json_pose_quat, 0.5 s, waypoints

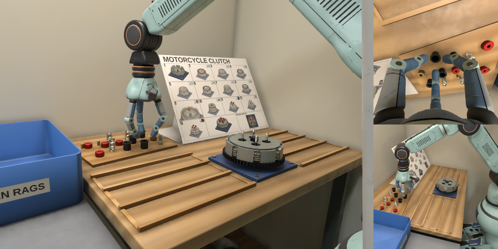R 481 242 56, -1 0 -100, 58 82 -1, 34, tips 0 -26 146, 21 13 147, -22 12 146. Base. Camera -197 486 258, 85 -47 -24, -48 -88 4
{"arm": {"position": [0.481, 0.242, 0.056], "rotation": [0.003, -0.304, -0.953, 0.002], "gripper": 0.034, "thumb": [0.000, -0.026, 0.146], "index": [0.021, 0.013, 0.147], "middle": [-0.022, 0.012, 0.146]}, "base": [0.000, 0.000, 0.000]}

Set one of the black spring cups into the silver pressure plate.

{"arm": {"position": [0.481, 0.243, 0.025], "rotation": [0.000, -0.304, -0.953, -0.001], "gripper": 0.036, "thumb": [0.000, -0.026, 0.147], "index": [0.022, 0.013, 0.147], "middle": [-0.023, 0.013, 0.147]}}
